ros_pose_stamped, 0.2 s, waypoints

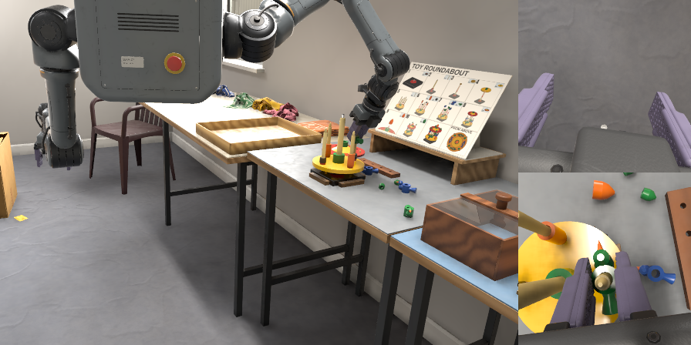R 277 -601 938, 46 20 -87, 41 -91 0, 23. L 479 454 754, 21 11 -97, 1 -99 -11, 94. Base. Camera -1173 -177 1300, 94 -7 -32, -6 -100 4
right_pose: {position: {x: 0.2770, y: -0.6014, z: 0.9380}, orientation: {x: -0.945, y: -0.201, z: -0.254, w: 0.054}}
right_gripper: {position: 0.0229}
left_pose: {position: {x: 0.4792, y: 0.4537, z: 0.7542}, orientation: {x: -0.993, y: 0.000, z: -0.107, w: 0.056}}
left_gripper: {position: 0.0940}
base: {forward: 0.0000, left: 0.0000, turn_left: 0.000}

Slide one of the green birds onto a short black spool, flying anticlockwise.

right_pose: {position: {x: 0.2764, y: -0.6023, z: 0.9077}, orientation: {x: -0.945, y: -0.200, z: -0.254, w: 0.052}}
right_gripper: {position: 0.0000}
left_pose: {position: {x: 0.4790, y: 0.4538, z: 0.7543}, orientation: {x: -0.993, y: 0.000, z: -0.107, w: 0.056}}
base: {forward: -0.0001, left: 0.0001, turn_left: 0.000}
